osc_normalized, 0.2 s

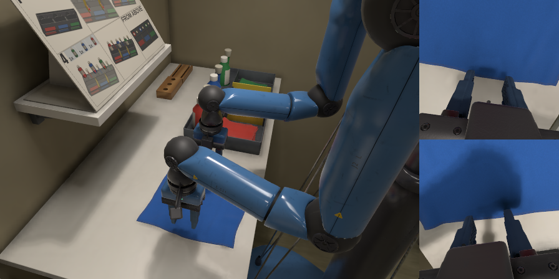R 371 -113 54, -1 0 -100, 100 -3 -1, 43. L 378 124 53, -1 0 -100, -100 3 1, 43. Base. Camera 211 593 704, 18 -77 -62, -97 -25 3

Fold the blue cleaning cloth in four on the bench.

[-0.004, -0.008, -0.129, -0.001, 0.002, -0.024, 0.08, 0.008, -0.003, -0.127, -0.002, -0.001, -0.012, 0.08, 0.000, 0.000, 0.000]
